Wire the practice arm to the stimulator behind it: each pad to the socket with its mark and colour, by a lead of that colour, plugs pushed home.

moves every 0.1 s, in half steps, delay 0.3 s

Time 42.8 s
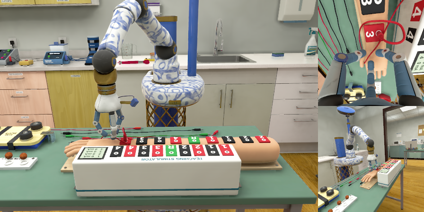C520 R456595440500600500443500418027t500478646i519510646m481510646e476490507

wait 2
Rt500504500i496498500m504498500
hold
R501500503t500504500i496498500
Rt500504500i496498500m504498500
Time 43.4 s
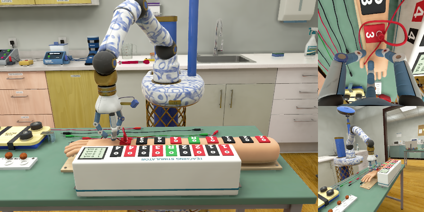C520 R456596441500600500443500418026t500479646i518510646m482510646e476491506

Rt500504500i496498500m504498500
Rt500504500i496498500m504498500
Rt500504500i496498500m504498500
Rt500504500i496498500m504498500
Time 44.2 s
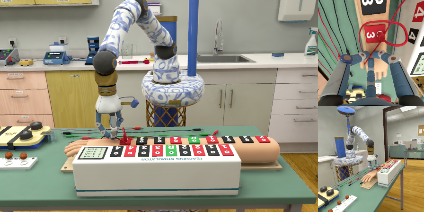C520 R456596441500600500443500418007t500488647i510506647m490506647e476490507

Rt500507499i493496498m507496499
Ri492495498m508495498
Rt500507496i491494495m509494495
Rt500515493i482489489m518490489
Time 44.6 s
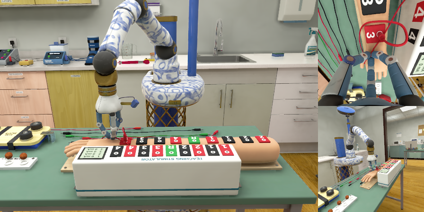C520 R456596441500600500443500418003t500491648i508505649m492505649e476490507

Rt500521488i475486482m525486482
Rt500522487i474485480m526485480
Rm522486482
Ri474486481
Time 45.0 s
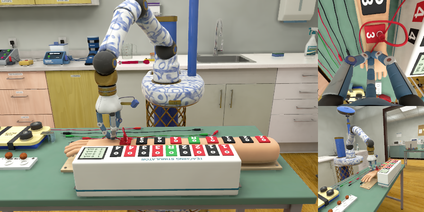C520 R456596441500600500443500418000t500492649i507504649m494504649e476490507

R502500501
R501500503
R501498503
hold
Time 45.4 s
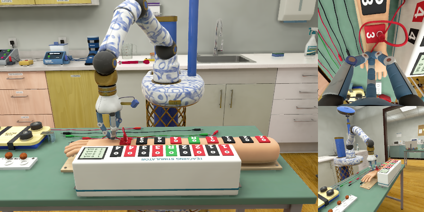C520 R456596441500600500443500418000t500493648i507503649m496504648e476490507

hold
hold
hold
hold
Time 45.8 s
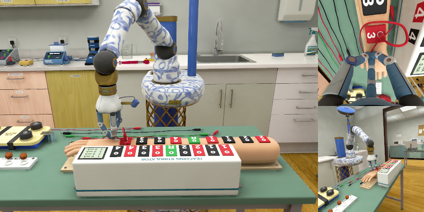C520 R457595441500600500443500418000t500493648i507503649m496504648e477490507

R500500500
Rt500518489i478488483m519487485
R499500497t500506494i491495491m507494492
Rt500491498i506504497m491503498
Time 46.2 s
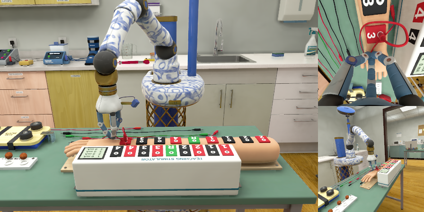C520 R457596441500600500443500418000t500493648i507503649m496504648e477490507

Rt500486499i512507499m485507500
Rt500486500i513508500m483508501
Rt500492500i509505500m490506501
R498500499t500498500i503502500m497502500
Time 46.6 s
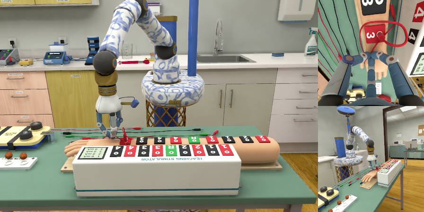C520 R456596441500600500443500418010t500485646i511506646m490506645e477490507

hold
Rt500501500
hold
hold
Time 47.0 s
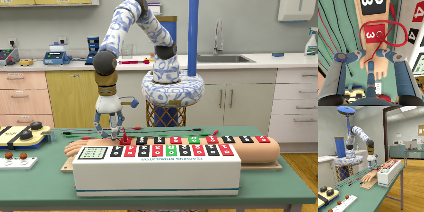C520 R456596441500600500443500418028t500478646i519511646m481511646e476490506

R500500500t500505500i496498500m503498500
R500502500
Rt500505500i496498500m503498500
Rt500505500i496497500m503498500
R500500500t500505500i496497500m503498500
Rt500505500i496497500m504498500
Rt500505500i496498500m504498500
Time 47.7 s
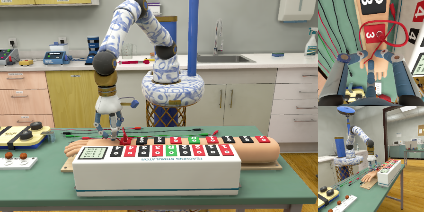C520 R456596441500600500443500418019t500484646i515509647m484509646e476491506

Rt500505500i495498500m504498500
Rt500505500i495498500m504498500
Rt500505500i495497500m504498500
Rt500505500i495496499m504497500
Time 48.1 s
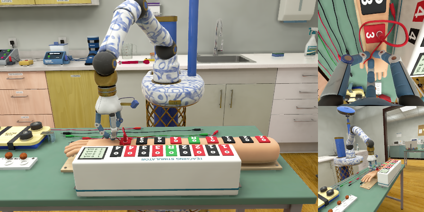C520 R456596441500600500443500418008t500490647i511506647m488507646e476491506

Rt500506500i494496499m505497500
Rt500507499i493495498m506496499
Rt500503498i497498498m507496498
Rt500508496i492494495m507496496
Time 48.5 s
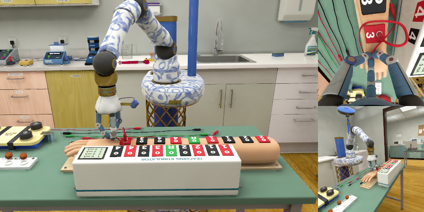C520 R456596441500600500443500418003t500493648i508505648m490506648e476491506

Rt500514493i484490490m515491491
Rt500520489i477486484m521488485
Rt500520488i476485482m523486483
hold
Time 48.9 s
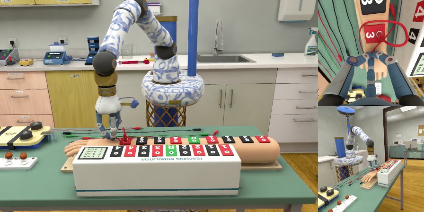C520 R456596441500600500443500418000t500495648i508505649m492505648e476491506

R498500499
R493496497
R486494498
R476490496
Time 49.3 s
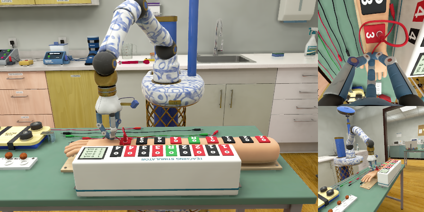C520 R456596441500600500443500418000t500497648i505505648m494505647e476491506

R467486495500502500500
R459482493500512500500
R454482495500524500500
R453486497500532500500
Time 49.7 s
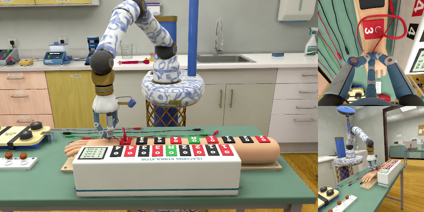C520 R451594440500600500442500418000t500497648i505505648m494505647e474492506

R457490499500534500500
R462494501499536502500
R465496505499536502500
R466500507500536500500
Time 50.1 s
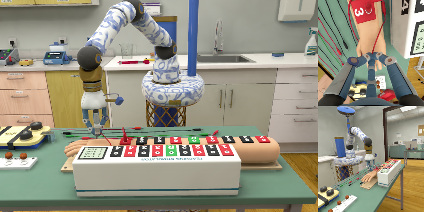C520 R443591439501600500428500430000t500497648i505505648m494505647e472495506

R467504510500536500500
R469506511500536500500
R473506512500534500500
R474508515500534500500
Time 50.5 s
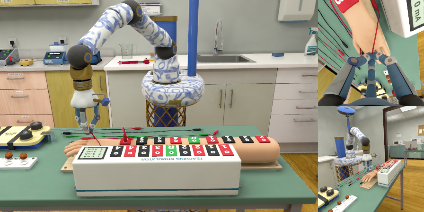C520 R435591440500600500412500452000t500497648i505505648m494505647e470496506

R474510515500536500500
R478512517500536500500
R481516520500536500500
R484518522500536500500e491500505
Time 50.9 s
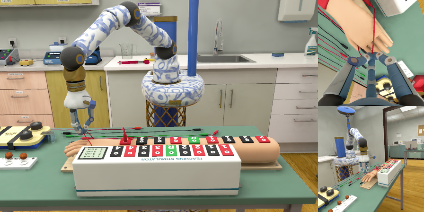C520 R429593443500600500402500481000t500497648i505505648m494505647e468498506

R488520523500536500500e493498506
R492522523500536500500e498498504
R496526524500536500500
R497528527500534500500
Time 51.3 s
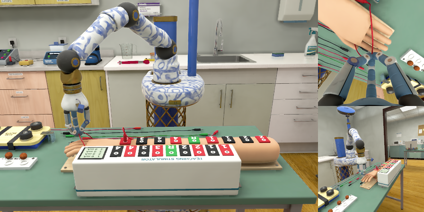C520 R425596447500600500400500504000t500497648i505505648m494505647e467498507

R498530530502534501500
R501528529502528501500
R500528526500520500500
R499524523
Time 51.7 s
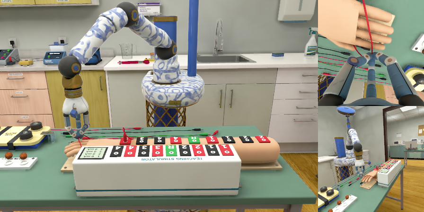C520 R424602453500600500405500531000t500497648i505505648m494505647e467497507

R498518519
R502512512
R501508507
hold
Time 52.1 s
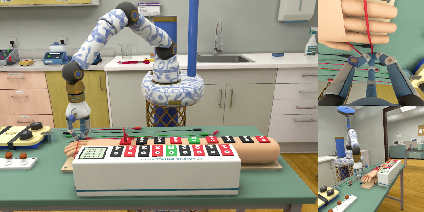C520 R424608458500600500409500542000t500497648i505505648m494505647e467497507

R499500502
hold
hold
hold
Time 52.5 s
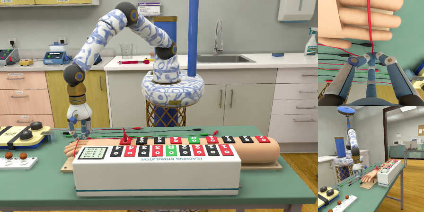C520 R424609459500600500409500542000t500497648i505505648m494505647e466497507

hold
R500490500
R502476501
R504462502
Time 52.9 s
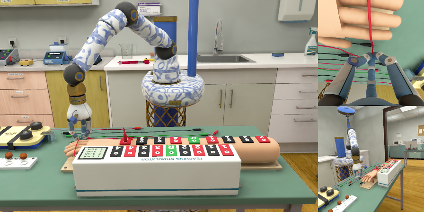C520 R424609459500600500409500542000t500497648i505505648m494505647e466497507

R504450502
R505434498
R507424494
R506420492
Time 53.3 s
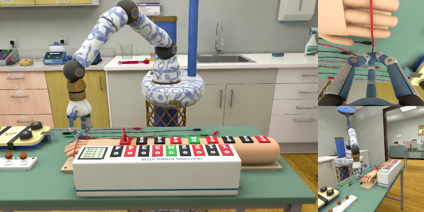C520 R425602459500600500409500542000t500497648i505505648m494505647e468493510

R505420489
R506420485
R508420482500502500500
R508420482500508500500
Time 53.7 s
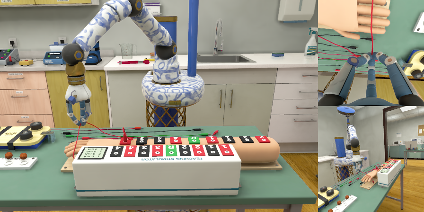C520 R426587458500600500409500542000t500497648i505505648m494505647e473485513

R507420483500514500500
R506420485500522500500
R501422492501528498500
R491428511501532498500
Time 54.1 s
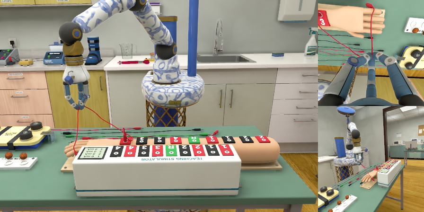C520 R428567454500600499412500547000t500497648i505505648m494505647e476481515

R482436531500532500500
R478456545500528500500
R475478548502522501500
R477492544503516499500
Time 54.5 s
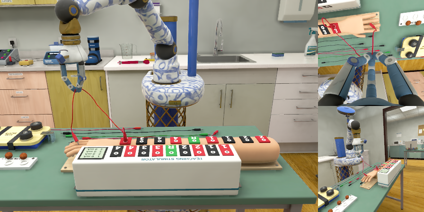C520 R427553455500600499423500564000t500497648i505505648m494505647e478478518

R480496537501512498500
R485498530500508500500
R487498525
R492498518
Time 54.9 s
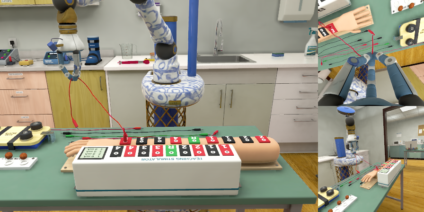C520 R422548465500600500433500575000t500497648i505505648m494505647e478475523

R493498510
R498500506
R499500502
hold
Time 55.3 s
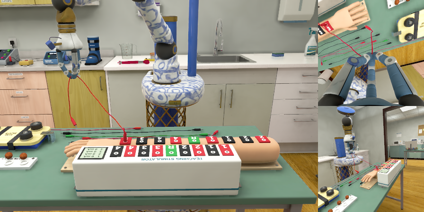C520 R419548470500600500435500576000t500497648i505505648m494505647e478473525

hold
hold
hold
hold
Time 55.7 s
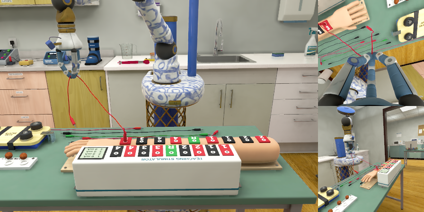C520 R419548470500600500435500576000t500497648i505505648m494505647e478473525

hold
hold
hold
hold
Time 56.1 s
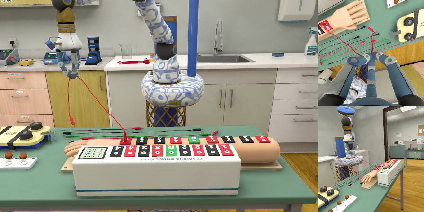C520 R419548470500600500435500576000t500497648i505505648m494505647e478473525

hold
hold
hold
hold
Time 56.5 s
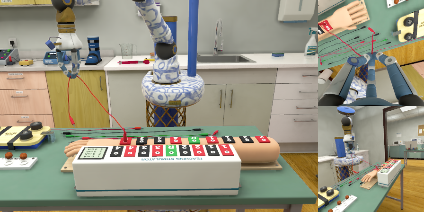C520 R419548470500600500435500576000t500497648i505505648m494505647e478473525

R497508501500498500500
R495516502500494500500
R493524501500486500500
R492530503500478500500
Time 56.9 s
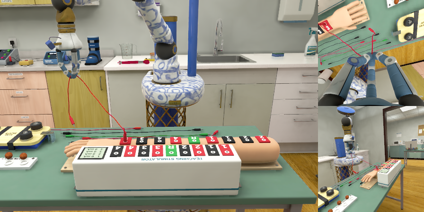C520 R419548470500600500435500576000t500497648i505505648m494505647e478473525

R489536504500470500500e481506503
R489540504500466500500
R489538504500464500500
R490538502500464500500
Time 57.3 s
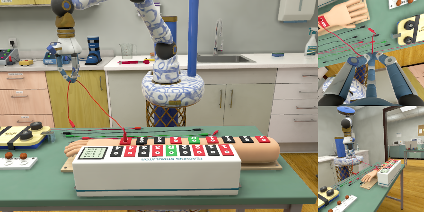C520 R418554471500600500426500567000t500497648i505505648m494505647e475475524

R489538504500464500500
R488538503499464502500
R488542503499464502500
R488548503500466500500
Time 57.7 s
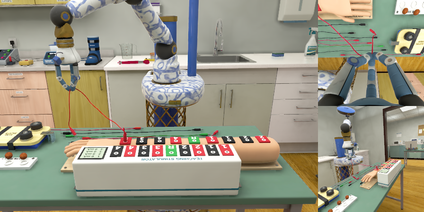C520 R415564471500600500409500542000t500497648i505505648m494505647e471477524

R484554502500476500500
R482560501500488500500
R482560501
R480560500
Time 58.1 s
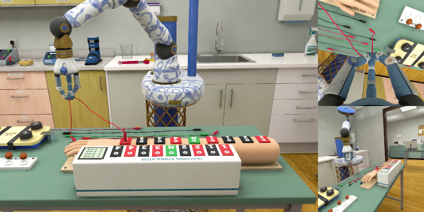C520 R412573472500600501402500521000t500497648i505505648m494505647e467481522

R480560500
R481560498
R481554498
R484544497
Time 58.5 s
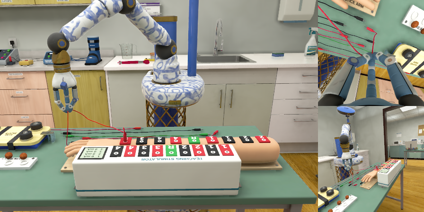C520 R408587472500600501402500518000t500497648i505505648m494505647e462488519

R487534499
R491526501
R494518499
R496510500
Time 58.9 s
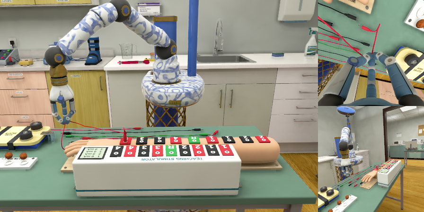C520 R404597471500600501402500518000t500497648i505505648m494505647e458495516

R498504499
hold
R500500500
hold
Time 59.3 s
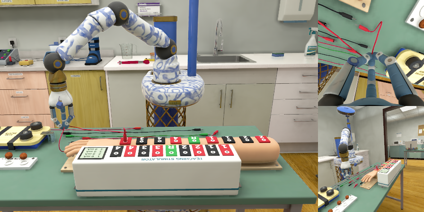C520 R403600471500600500402500518000t500497648i505505648m494505647e456497516

hold
R503504503
R506510507500502500500
R508516512500506500500
R510522517500510500500
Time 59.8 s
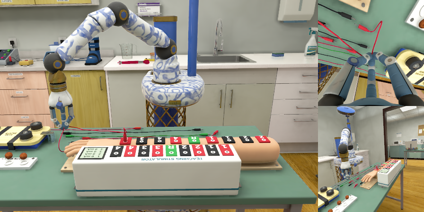C520 R403601471500600500402500518000t500497648i505505648m494505647e456497516

R514530523500516500500
R518536525500518500500
R516534524500518500500
R513528521500514500500
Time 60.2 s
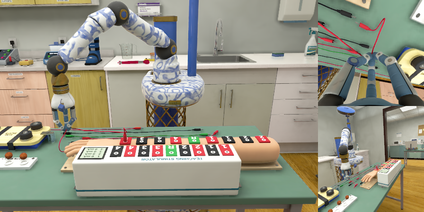C520 R405605474500600500403500523000t500497648i505505648m494505647e457496516

R510522517500510500500
R510518513500508500500
R505512509
R502506505
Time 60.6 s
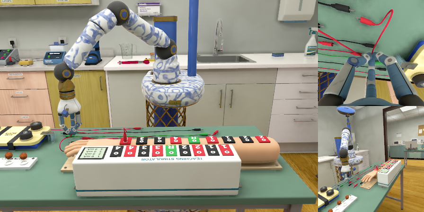C520 R408612479500600500406500535000t500497648i505505648m494505647e457496516

R501502503
hold
hold
R500500500
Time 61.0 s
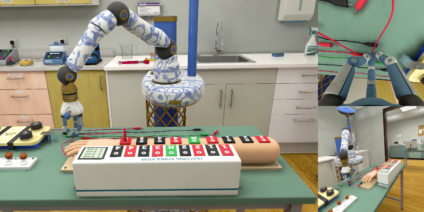C520 R409614481500600500407500537000t500497648i505505648m494505647e457496516

hold
Rt500514491i482487486m517488487
Rt500499497i496495494m503496495
Rt500486499i510503498m491503499
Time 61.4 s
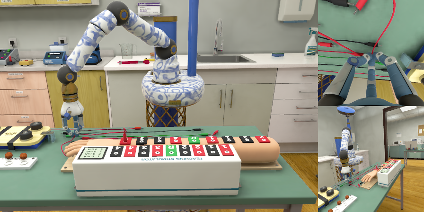C520 R409614481500600500407500537000t500497648i505505648m494505647e457496516

Rt500485500i514506499m487506500
Rt500483500i514507501m486507501
Rt500491500i508504501m492504501
Rt500497500i502502501m498502501
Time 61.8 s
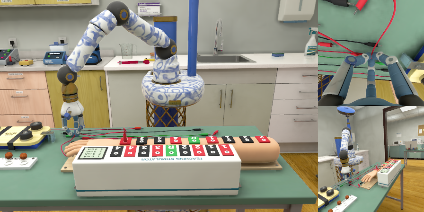C520 R409614481500600500407500537006t500489646i509505645m490506646e457496516

Rm501500500
Rm501500500
hold
R500498500
R500496500
R500492500
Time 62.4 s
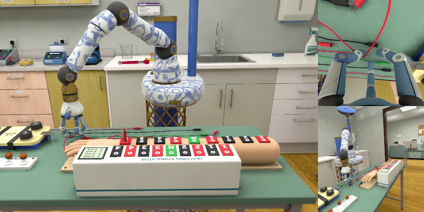C520 R409614481500600500407500537028t500478647i519511647m481511647e457496516

R500488500
R500478500
R500468500
R500456500
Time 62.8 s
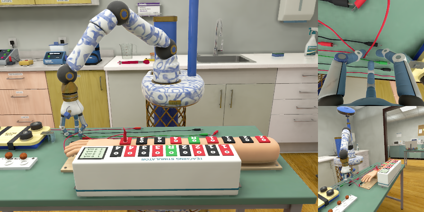C520 R409613481500600500407500537028t500478647i519511647m481511647e457495516

R500448500
R500450500
R500458500
R500472500
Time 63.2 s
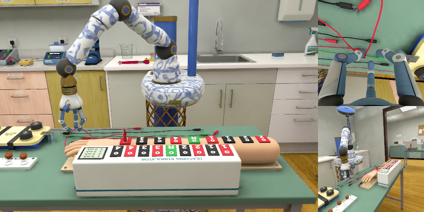C520 R409602481500600500407500537028t500478647i519511647m481511647e460490518

R500482500
R500490500
hold
hold
